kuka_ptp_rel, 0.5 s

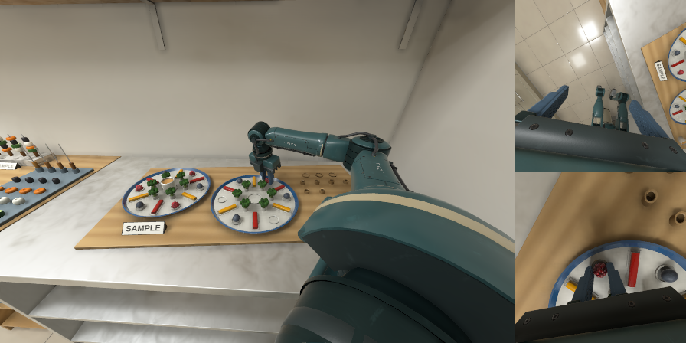R joints 80 77 -80 91 -106 94 -77, 431 -526 38, -1 -24 -97, -100 0 1, 25. L joints 142 20 -130 54 -42 107 -157, 507 223 369, 0 0 -100, 0 -100 0, 110. Torso joints 334. Base. Head -49 32. Camera 88 -68 425, 56 -64 -52, -75 -66 0

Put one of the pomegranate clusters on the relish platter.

R: PTP_REL {A1 -0.02, A2 0.00, A3 -0.03, A4 0.02, A5 -0.01, A6 -0.01, A7 0.05}
R: GRIP(36.5)
